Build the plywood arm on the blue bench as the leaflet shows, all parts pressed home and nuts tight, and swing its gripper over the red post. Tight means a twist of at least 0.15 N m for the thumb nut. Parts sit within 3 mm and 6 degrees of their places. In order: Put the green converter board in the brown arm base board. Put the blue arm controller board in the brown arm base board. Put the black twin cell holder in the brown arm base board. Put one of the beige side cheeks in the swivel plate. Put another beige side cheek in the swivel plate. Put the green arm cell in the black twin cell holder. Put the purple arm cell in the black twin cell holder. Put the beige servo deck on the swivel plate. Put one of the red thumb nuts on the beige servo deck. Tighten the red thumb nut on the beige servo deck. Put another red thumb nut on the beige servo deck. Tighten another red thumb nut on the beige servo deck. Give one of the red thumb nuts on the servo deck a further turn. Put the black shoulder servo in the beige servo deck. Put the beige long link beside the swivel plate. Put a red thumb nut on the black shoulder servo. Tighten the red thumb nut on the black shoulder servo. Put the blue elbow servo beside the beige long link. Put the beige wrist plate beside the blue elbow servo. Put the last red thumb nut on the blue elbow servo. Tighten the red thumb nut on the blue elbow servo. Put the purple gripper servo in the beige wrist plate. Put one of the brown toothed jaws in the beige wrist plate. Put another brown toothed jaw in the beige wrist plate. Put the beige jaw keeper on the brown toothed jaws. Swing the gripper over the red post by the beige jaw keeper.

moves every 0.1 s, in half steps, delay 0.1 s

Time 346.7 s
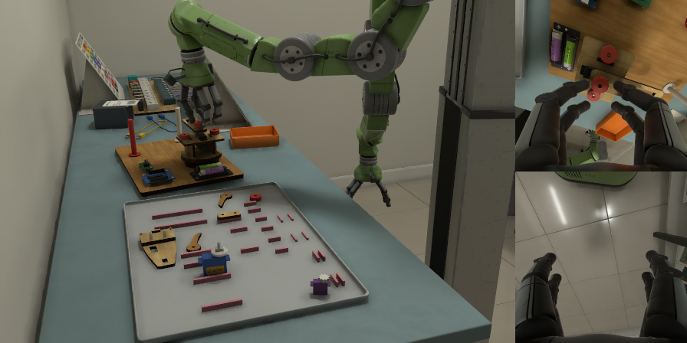C521 R593698680500600500400500495126t518426647i518574647m482574647r482426647e586588619 L463589585507600507428501569034t518525647i518475647m482475647r482525646e524546545

L488500503499384502500
L485500500499384502500
L486498496500386500500
L488498492502386501500
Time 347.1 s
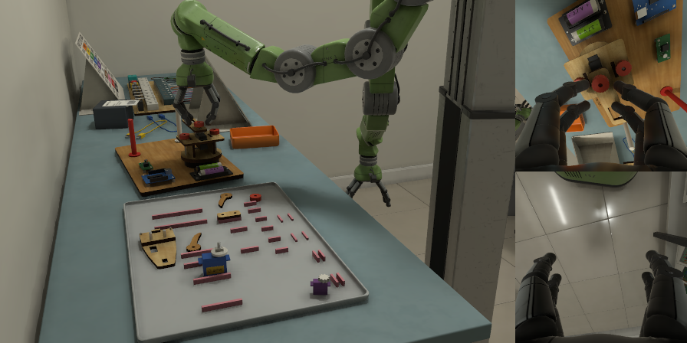C521 R593698680500600500400500495126t518426647i518574647m482574647r482426647e586588619 L459589586499600509400500492034t518525647i518475647m482475647r482525646e524553546

L488500488500384500500
L490498487499386502500
L493498486499386502500
L496498485500384500500
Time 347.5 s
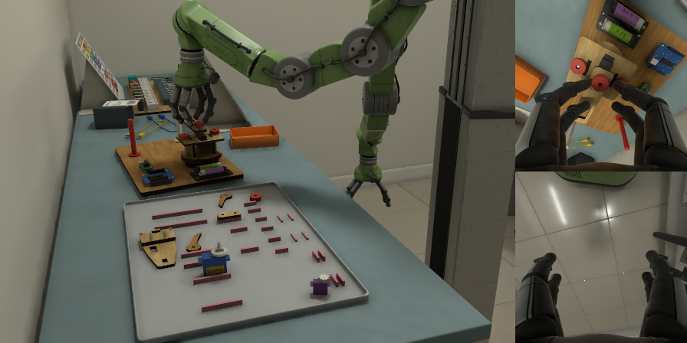C521 R593698680500600500400500495126t518426647i518574647m482574647r482426647e586588619 L456589584492600506439500421034t518525647i518475647m482475647r482525646e523556546

L499498482500384500500
L502498481500386500500
Re500502500 L506498483499386502500e501488503
Re500504500 L509498484499386502500e504474502
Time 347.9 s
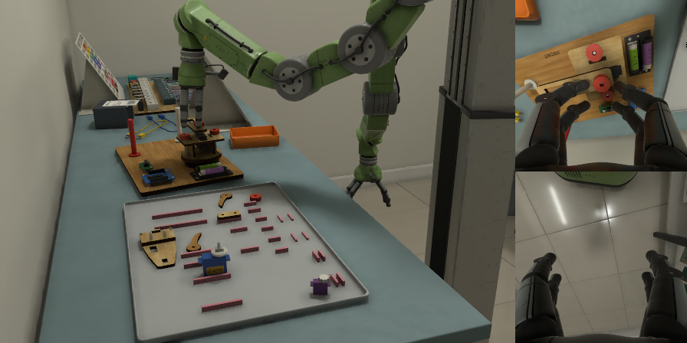C521 R593698680500600500400500495126t518426647i518574647m482574647r482426647e586588619 L455589581490600498519500402034t518525647i518475647m482475647r482525646e523557547

Re500504500 L513500486500386500500e504470500
Re500504500 L514500489500384500500e503468499
Re500504500 L516502489500384500500e503466497
L517504492500386500500e500476500
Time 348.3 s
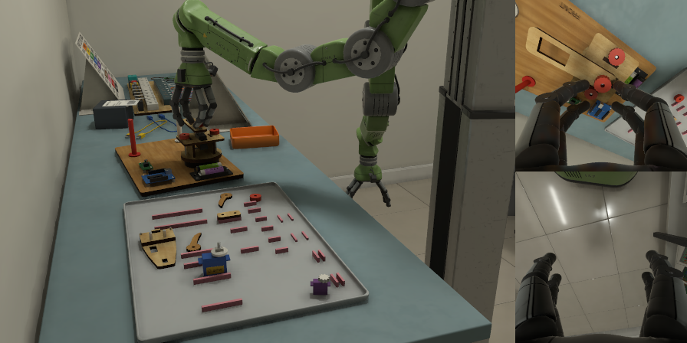C521 R593698680500600500400500495126t518426647i518574647m482574647r482426647e586589619 L457589578495599491586500449034t518525647i518475647m482475647r482525646e524551547

L517502497499394502500e498490499
L512500499499432502500
L505500498500474500500
hold
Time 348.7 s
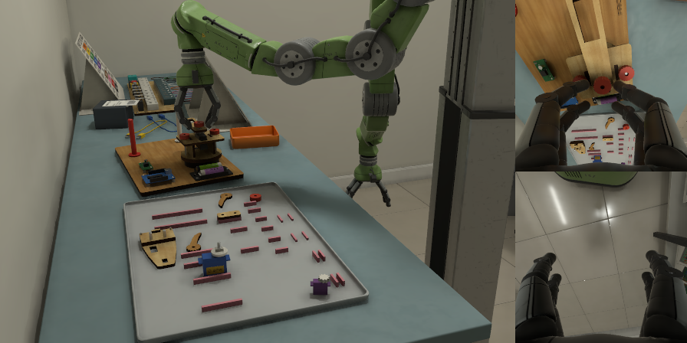C521 R593698680500600500400500495126t518426647i518574647m482574647r482426647e586589619 L460590578502599489598500517034t518525647i518475647m482475647r482525646e524548547

hold
hold
Lt500495500i500505500m500505500r500495500
Lr500490500
Lt500495500i500505500m500505500r500495500
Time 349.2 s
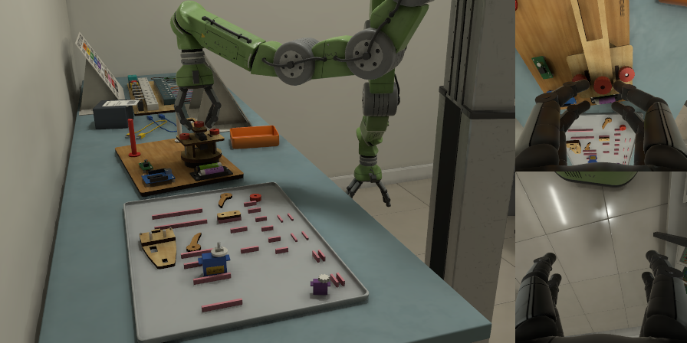C521 R593698680500600500400500495126t518426647i518574647m482574647r482426647e586589618 L460590577502599490598500519032t518524647i518476647m482476647r482524646e524548547

Lt500495500i500505500m500505500r500495500
Lt500499500i500505500m500505500r500497500
Lt500498499i500502499m500501499r500499499
Lt500494498i500507498m500506498r500493498
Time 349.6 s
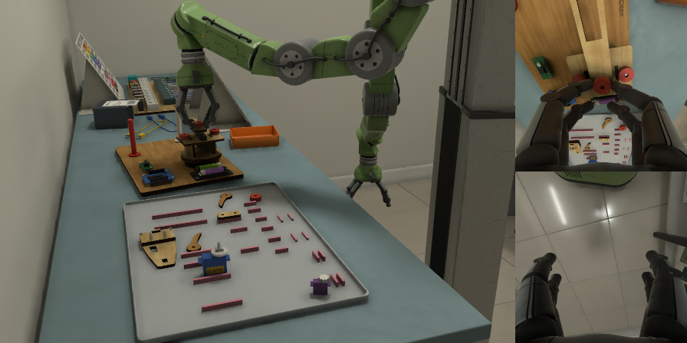C521 R593698680500600500400500495126t518426647i518574647m482574647r482426647e586589619 L461590578502599490598500519022t518520647i518482647m482482647r482517647e524548547

Lt500488496i500514495m500512495r500487495
Lt500485494i500519492m500517493r500482493
hold
Lt500486495i500516494m500507498r500493498
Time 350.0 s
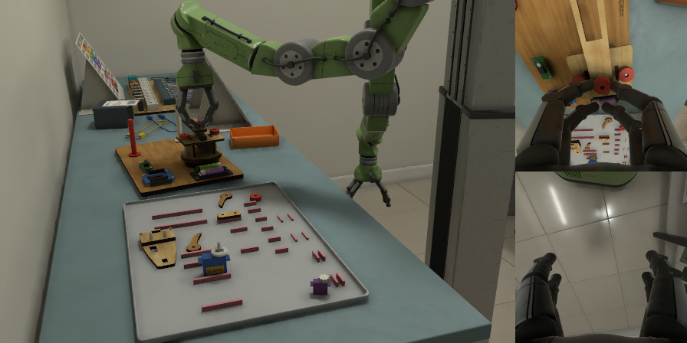C521 R593698680500600500400500495126t518426647i518574647m482574647r482426647e586589618 L460590577502599490598500519019t518519647i518484646m482492643r482506643e524548547

Lt500491498i500510497m500500501r500500501
Lt500492498i500508497m500498501r500502501
hold
L499498497502512501500t500493498i500507498m500498501r500502501
L496498498502534501500m500498501r500502501
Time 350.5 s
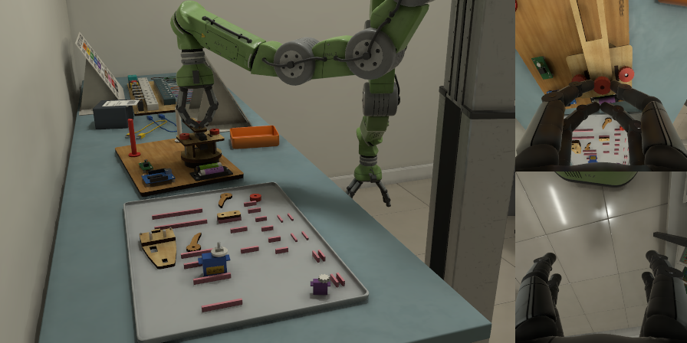C521 R593698680500600500400500495126t518426647i518574647m482574647r482426647e586589618 L460590577502599490598500518019t518519647i518483646m482491643r482507643e524548547

L494498499500562500500i500507498
L491498500500590500500t500492497i500508497m500499500
L488498501500606500500i500509497m500501499r500499499
L489500506500610500500t500491497m500502499r500498499
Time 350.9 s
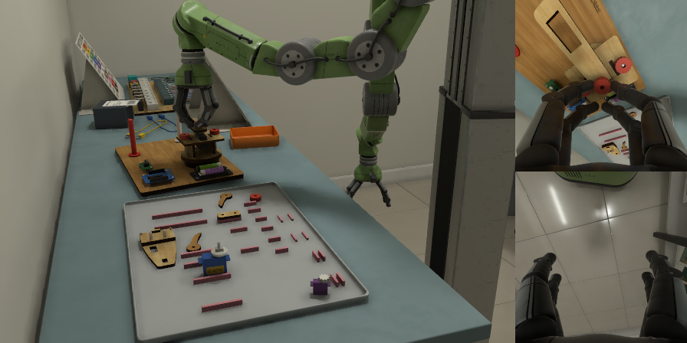C521 R593698680500600500400500495126t518426647i518574647m482574647r482426647e586589618 L458590578497599490594500467020t518519647i518483647m482490644r482508644e525548547

L491498509500612500500i500511496m500503499r500497499
Re500502500 L493498510502612501500t500489496i500513495m500505498r500495498e510492493
L497500512502612501500t500488496i500514495m500505498
L500498511500610500500t500489496i500513495m500504499
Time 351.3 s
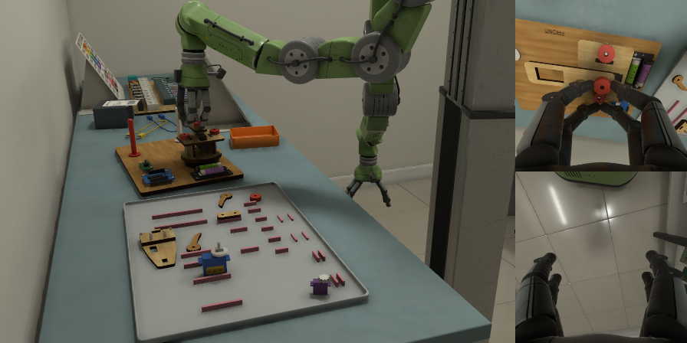C521 R593698680500600500400500495126t518426647i518574647m482574647r482426647e586589618 L456590580491599496540500408019t518518647i518483646m482492643r482506643e526547546

L501498512500610500500m500502499r500498499
L505500513501612498500t500491496i500512495r500499499
L509498510501612498500t500491497i500511496m500501500
L511498509500612500500r500499500
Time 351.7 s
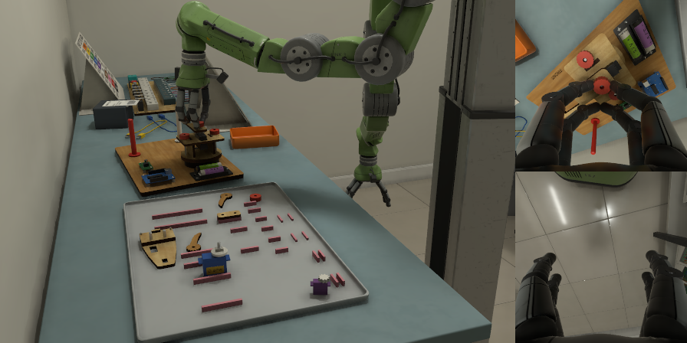C521 R593698680500600500400500495126t518426647i518574647m482574647r482426647e586589618 L456590584491600503460500408019t518518647i518483646m482492643r482506643e527546545

L514498508502612501500t500490496i500513495m500503499r500497499
Re501500498 L515498505500612500500i500514495e500476496
L517498501500612500500i500513495e497472497
Re500496504 L516498498501612498500m500502499r500498499e496472498
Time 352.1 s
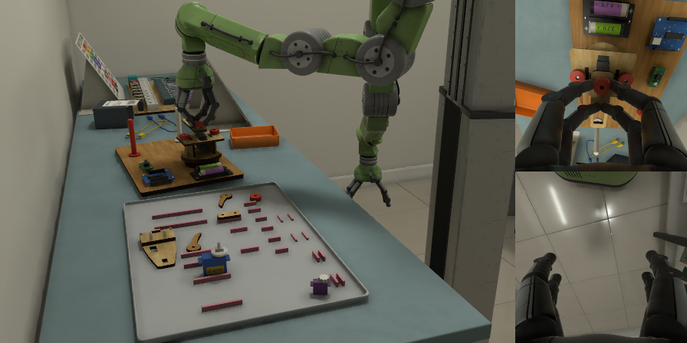C521 R593698680500600500400500495126t518426647i518574647m482574647r482426647e586589618 L459590586496600509406500467019t518518647i518483646m482493643r482506643e528542544

Re501500503 L517498497501612498500e494472499
L517498492500612500500i500514495m500503498r500497498e493484501
L516498489500610500500e493494501
L513498486500612500500t500488496i500515494m500504498r500496498e492494503
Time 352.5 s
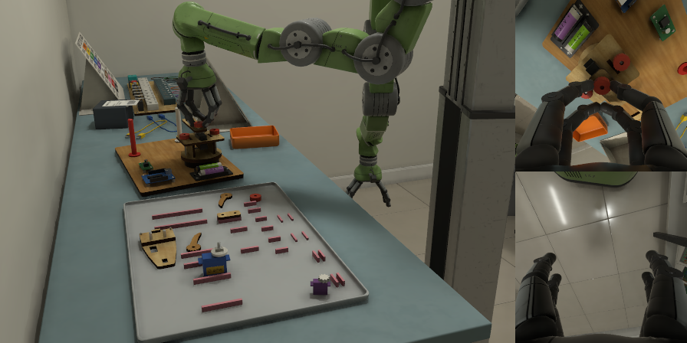C521 R593698680500600500400500495126t518426647i518574647m482574647r482426647e586589619 L462590585505600508411500546019t518518647i518483646m482493643r482506643e527537544

L511498485501612498500i500516494m500505498r500494498e491496505
L507498484501612498500t500486495i500517493m500507497r500493497e491494505
L506498483500612500500e493492506
L501498483500612500500t500487495m500506498r500495498e498494505
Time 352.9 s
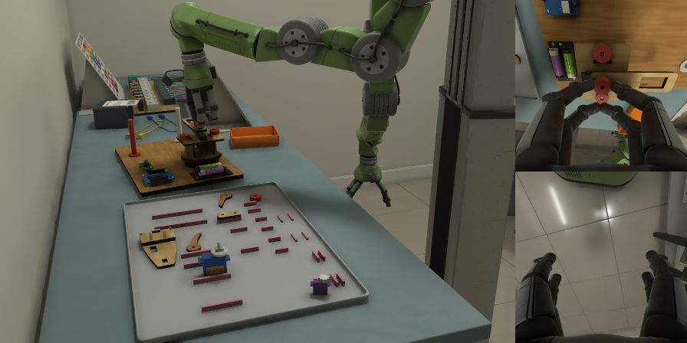C521 R593698680500600500400500495126t518426647i518574647m482574647r482426647e586589618 L464590582510599502473500596018t518518647i518484646m482493643r482505643e526537544

L499498482500612500500i501515494m500505498e496498505
L497498483500612500500e498494504
Re501498503 L495498487500588500500t500488496i501514495m500504499r500496499e500486504
L497498492500544500500t500489496m500503499
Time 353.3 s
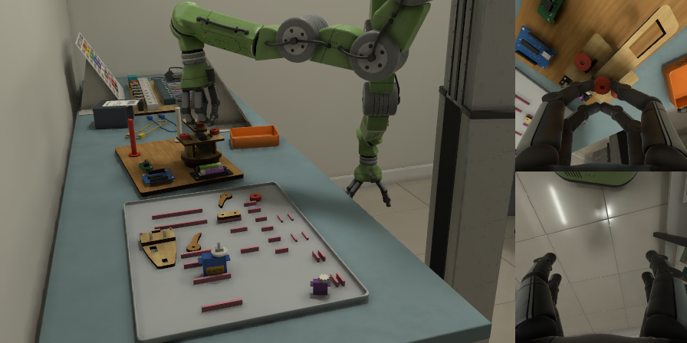C521 R593698680500600500400500495126t518426647i518574647m482574647r482426647e586589619 L463590579509599494551500586018t518518647i518484646m482493643r482505643e525536545

Li501513495r500497498
Lr500498498
Lt500490496i501511496m500502499r500498499
Lt500495498i500506498m500501499r500499499
L501500498t500499500i500501500m500500501r500499500
Lt500501500i500499500m500499500r500501500
Lt500501500i500498500m500498500
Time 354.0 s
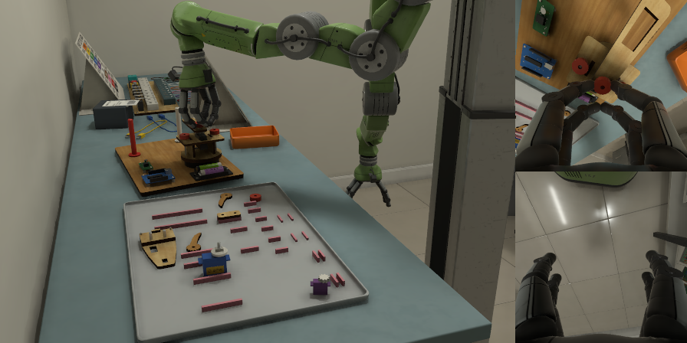C521 R593698680500600500400500495126t518426647i518574647m482574647r482426647e586589619 L463590579508599493560500580021t518520647i518483647m482492644r482506643e525534545

L504496500500488500500t500502500i500498500m500498500r500502501
L507492503500466500500t500502500i500497500m500497500r500503501
L510490507500438500500t500507500i500493500m500488502r500514502
L509494510500410500500t500504499i500494500m500487502r500515502
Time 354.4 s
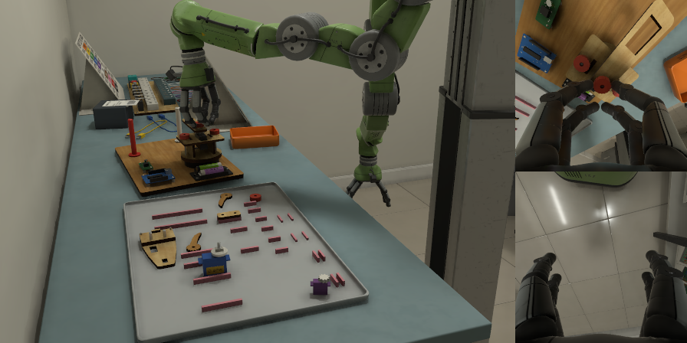C521 R593698680500600500400500495126t518426647i518574647m482574647r482426647e586589619 L464590580509599495545501589026t518522647i518480647m482490644r482509644e525535545

L505498513500394500500m500488502r500513502
L501500513500388500500r500508501
L499500513499388502500t500499500m500496501r500504501
L495498511499388502500
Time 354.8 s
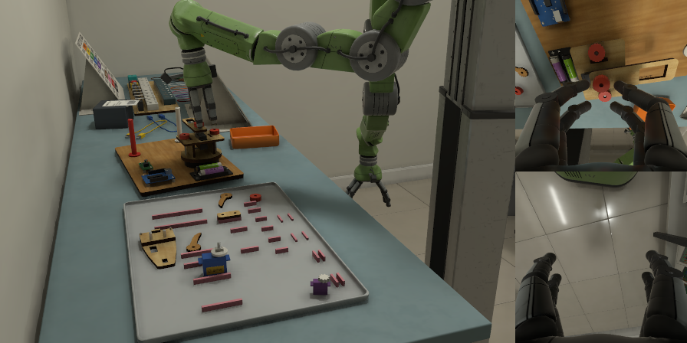C521 R593698680500600500400500495126t518426647i518574647m482574647r482426647e586589619 L464589583510599502471501596034t518526646i518475647m482477646r482523646e525540545

L493498510502388501500
L490498509502388501500r500501500
L489500506500388500500
L488498503500388500500
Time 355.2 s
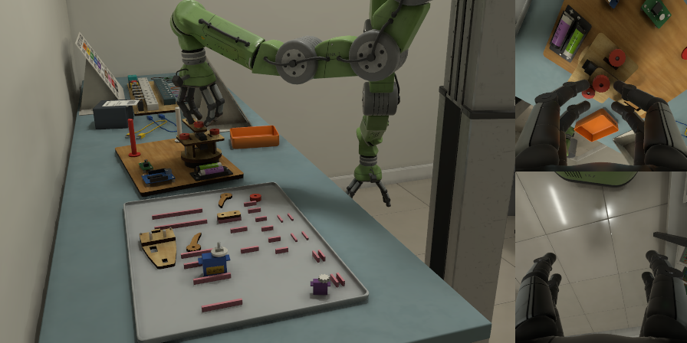C521 R593698680500600500400500495126t518426647i518574647m482574647r482426647e586589619 L462589586504600509410500543034t518525647i518475647m482475646r482525647e525547545

L487500499500388500500
L486500496499388502500
L486498492499388502500
L489498491500388500500
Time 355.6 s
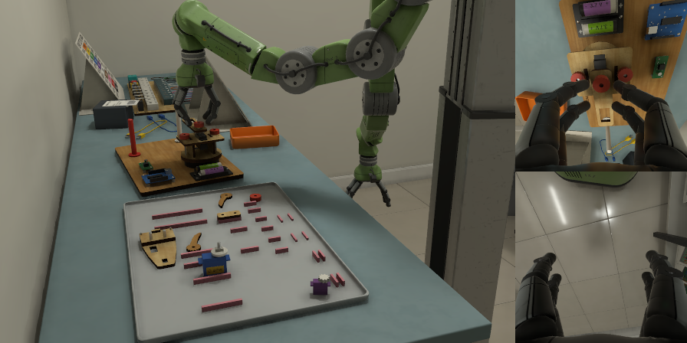C521 R593698680500600500400500495126t518426647i518574647m482574647r482426647e586589619 L458589586496600509407500464034t518525647i518475647m482475646r482525646e524553545

L490498489500390500500
L493498486500390500500
L497500483500388500500
L498498484499388502500
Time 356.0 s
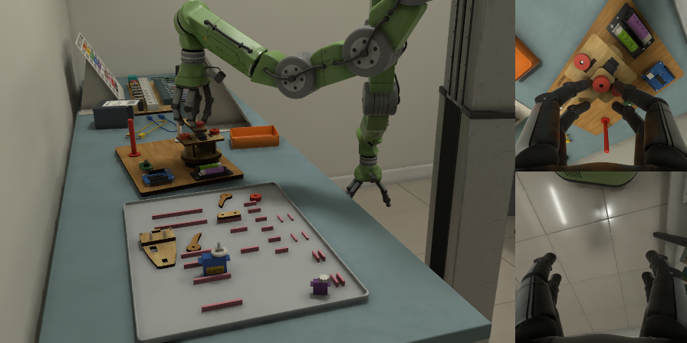C521 R593698680500600500400500495126t518426647i518574647m482574647r482426647e586589619 L456589583491600503463500407034t518525647i518475647m482475646r482525646e524556546

L501498483499388502500
L506498483500388500500
Re500500500 L507498484500388500500e499486502
Re498500499 L508498486500390500500e502474501
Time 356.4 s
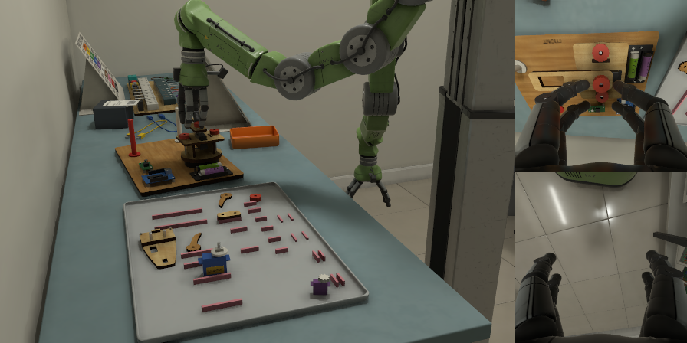C521 R593698680500600500400500495126t518426647i518574647m482574647r482426647e586589619 L456589580491600496543500410034t518525647i518475647m482475646r482525646e524557547

Re500500500 L513500486500390500500e503472499
Re500500500 L516502489499388502500e503472499
L517502492499388502500e502476501
L518502495500388500500e497486503
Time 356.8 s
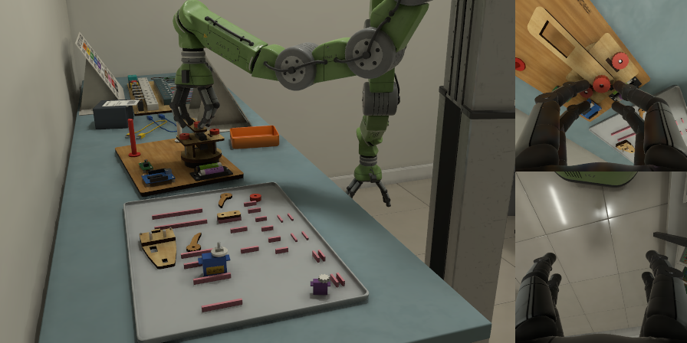C521 R593698680500600500400500495126t518426647i518574647m482574647r482426647e586589619 L459590578497599490595500470034t518525647i518475647m482475646r482525646e524551547

L514502498500412500500e495496502
L507502499500456500500e497500503
hold
hold
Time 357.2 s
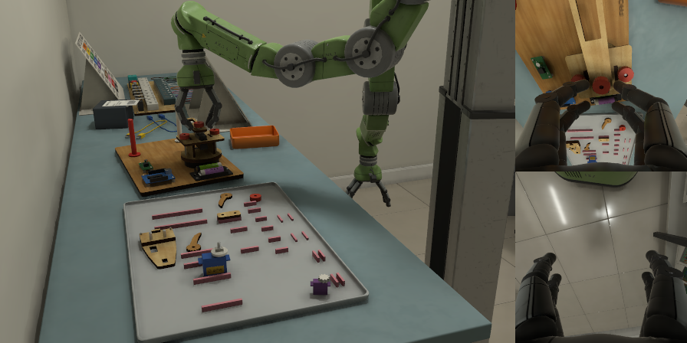C521 R593698680500600500400500495126t518426647i518574647m482574647r482426647e586588619 L461590577502599490598500520034t518525647i518475647m482475646r482525646e524550547

hold
Lt500495500i500505500m500505500r500495500
Lt500490500m500510500r500490500
Lt500495500i500505500m500504500r500494500
Lt500495500i500505500m500505500r500495500
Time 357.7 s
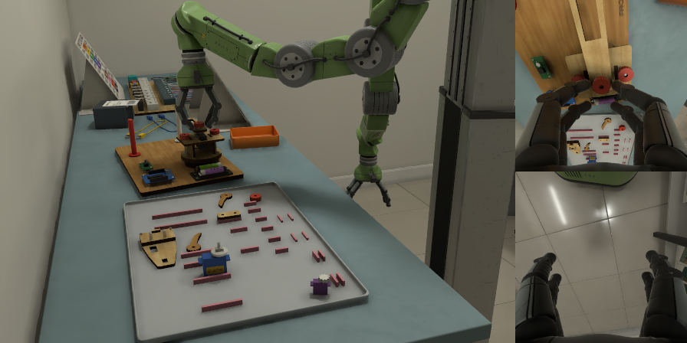C521 R593698680500600500400500495126t518426647i518574647m482574647r482426647e586588619 L461590577502599490598500519026t518520647i518478647m482479646r482522647e524550547

Lt500501500i500505500m500503500r500497500
Lt500498500i500501500m500501500r500499500
Lt500493497i500508497m500507497r500492497
Lt500487495i500515494m500514494r500485494
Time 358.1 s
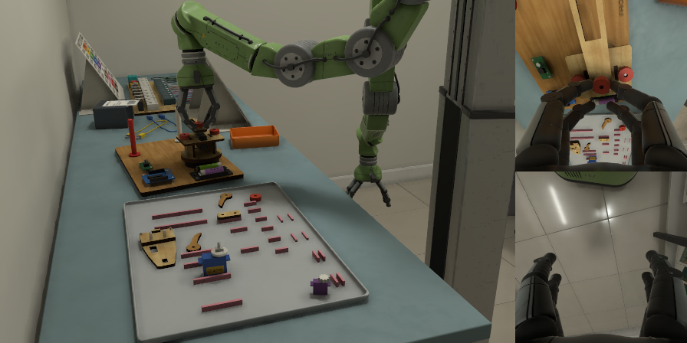C521 R593698680500600500400500495126t518426647i518574647m482574647r482426647e586588619 L461590577502599490598500519022t518519647i518481647m482484646r482516647e524549547

Lt500485494i500519492m500518492r500482492
Lm500513494
Lt500485494i500520492r500491496
Lm500508497r500492497
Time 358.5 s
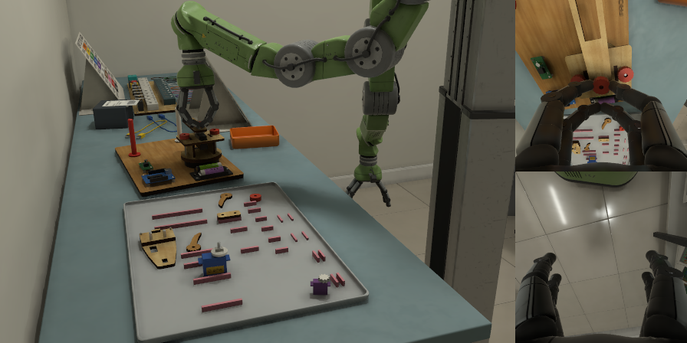C521 R593698680500600500400500495126t518426647i518574647m482574647r482426647e586588619 L461590577502599490598500519018t519517646i518483646m482494642r482506642e524550547

Lt500486495i500519493
Li500518493m500507497r500493497
L499498497500512500500
L497498497500534500500t500488496i500516494m500505498r500494498
L493498497502564501500t500489496i500515495m500504499r500496499
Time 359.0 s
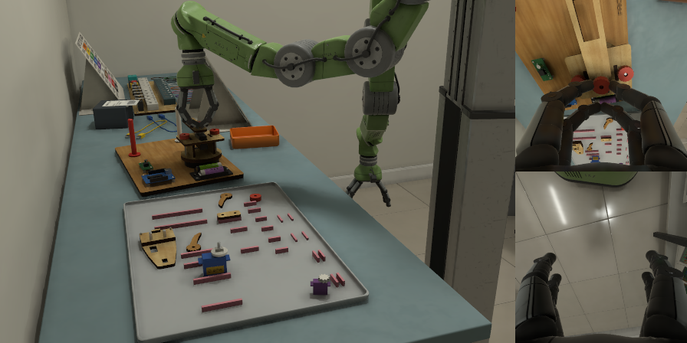C521 R593698680500600500400500495126t518426647i518574647m482574647r482426647e586588619 L461590577502599489599500513018t519517647i518483646m482494642r482506643e524549547

L487498499502596501500i500513495m500503499r500497499
L487498501500614500500t500490496i500512496m500502499r500498499
L487498505500620500500t500491497i500510497m500501500r500500499
Re500502500 L490498509500620500500t500492497i500509497m500499500r500501500e509490495
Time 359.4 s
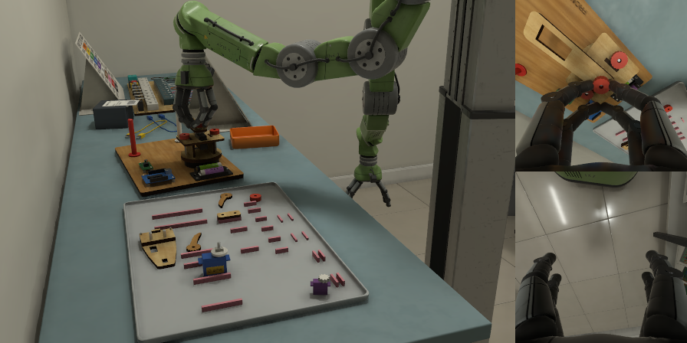C521 R593698680500600500400500495126t518426647i518574647m482574647r482426647e586588619 L458590578495599491583500445018t519517647i518482646m482493643r482506643e525550547

L491500511500620500500t500493497
L494500513502620501500m500499500
L498498514503618499500
L502498514500618500500t499491497i500512496m500503499r500498499
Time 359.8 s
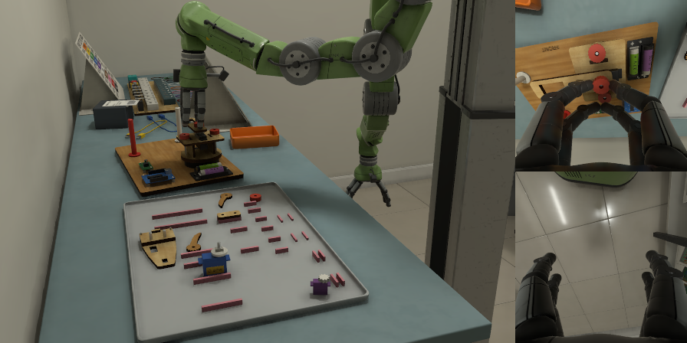C521 R593698680500600500400500495126t518426647i518574647m482574647r482426647e586589619 L456590581490600499510500401019t519517647i518482647m482492643r482507643e527548545

L505498513500620500500t499489496i500514495m500505498r500496498
L510500513500620500500r500495498
L512498512500620500500
Re500502500 L514498508501622498500t500490497m500503499r500497499e499474497
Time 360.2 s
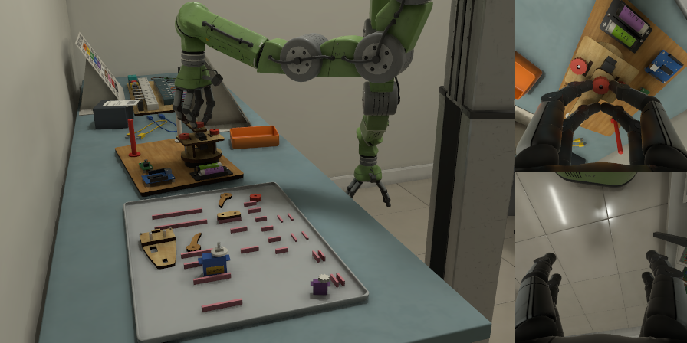C521 R593698680500600500400500495126t518426647i518574647m482574647r482426647e586589619 L457590585493600506430499428018t518517647i518482647m482493643r482506643e527546544

L515498505503622499500t500491496i501513495m500502499r500498499e497472497
Re500496504 L519498502502620501500t500491497e499470497
L518498499500620500500t500492497i500512496m500501500r500499500
L518498495500620500500
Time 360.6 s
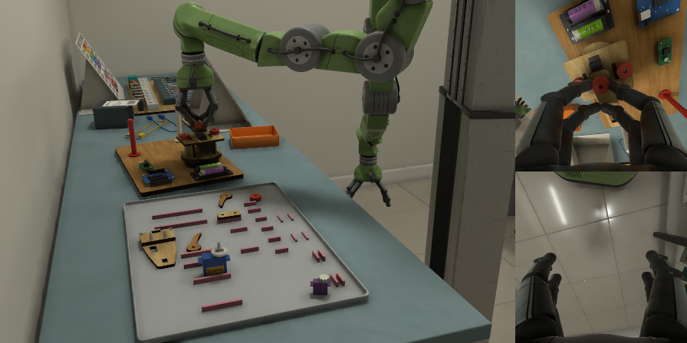C521 R593698680500600500400500495126t518426647i518574647m482574647r482426647e586588619 L460591586501600509400500509018t518516647i518482647m482493643r482507643e527540544

L517498492501620498500i500511496r500499500e495486502
L516498488501620498500t500493498m500501500e494496504
L514500484500620500500r500499500e494498504
L510500483500620500500i501510497m500500499r500500499e496496505
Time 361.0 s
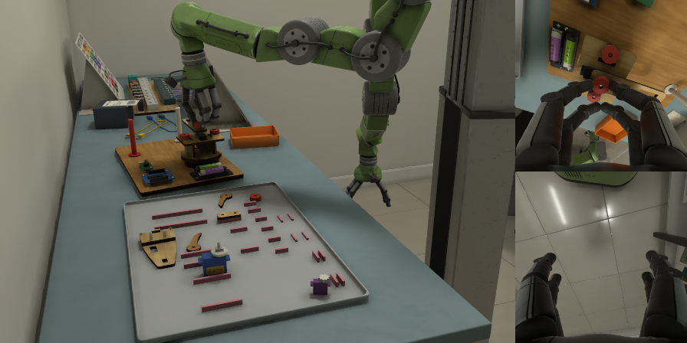C521 R593698680500600500400500495126t518426647i518574647m482574647r482426647e586588619 L463590584508600505443501582019t519517647i518482647m482493644r482507643e526537544

L506498481500622500500t500493498m500499500r500501500e496496505
L502498481501622498500t500494497i501508497m500498500e496496505
L497500481501620498500t500494498i501508497r500501501e498490504
Re501502498 L498500486500594500500i501508497
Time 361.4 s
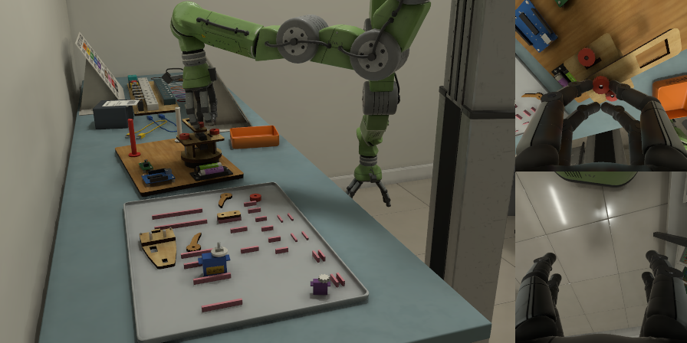C521 R593698680500600500400500495126t518426647i518574647m482574647r482426647e586588619 L464591581510599497528500596019t519517647i518482647m482492643r482508643e525536545

L500498491500548500500t500492497i501511496m500503499r500498499
Lt500490496i501514495m500505498r500495498
Li501514495
Lm500503499
